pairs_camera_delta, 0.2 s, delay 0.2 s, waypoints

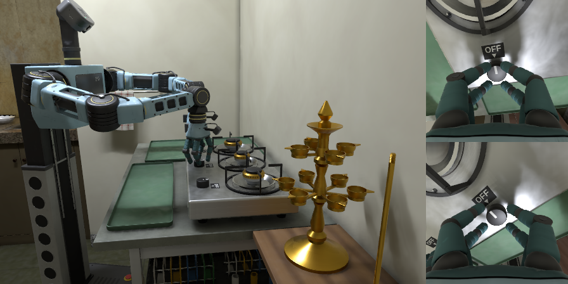R -50 61 1105, 1 97 25, -54 22 -81, 34, tips 20 -27 131, 19 24 130, -19 24 130, -19 -25 130. L -69 9 1284, 2 97 25, -7 25 -97, 14, tips 21 13 129, 19 -17 130, -19 -16 131, -19 15 129. Base. Camera 1302, -2 -97 -25

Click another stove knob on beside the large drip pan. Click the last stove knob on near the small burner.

R: position x=-62 y=-46 z=-11 rotation rx=-0.1 ry=+0.7 rz=+0.1 grip=+26 thumb thumb_x=-2 thumb_y=-12 thumb_z=+1 index index_x=+0 index_y=+15 index_z=+0 middle middle_x=+0 middle_y=+15 middle_z=+1 ring ring_x=+0 ring_y=-13 ring_z=+0 | L: position x=-34 y=-55 z=+35 rotation rx=+0.0 ry=-0.6 rz=-0.1 grip=+46 thumb thumb_x=-2 thumb_y=+25 thumb_z=+1 index index_x=+0 index_y=-20 index_z=+1 middle middle_x=+0 middle_y=-22 middle_z=+0 ring ring_x=+0 ring_y=+23 ring_z=+1 | base forward=+0 left=+0 turn_left=+0.0
